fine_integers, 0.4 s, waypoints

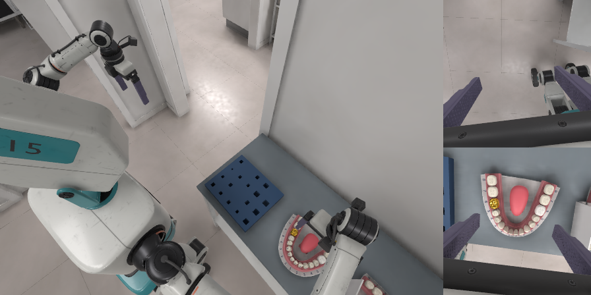R 366 -533 1028, 0 0 -100, -18 -98 0, 128. L 400 330 1145, 0 0 -100, 0 -100 0, 128. Base. Camera 131 -388 1786, 37 35 -86, 62 -78 -5
36640,-53341,102807,-31244,2860,36,12784,40030,33009,114475,-31415,-3,1,12800,0,0,0

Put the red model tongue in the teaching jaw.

done
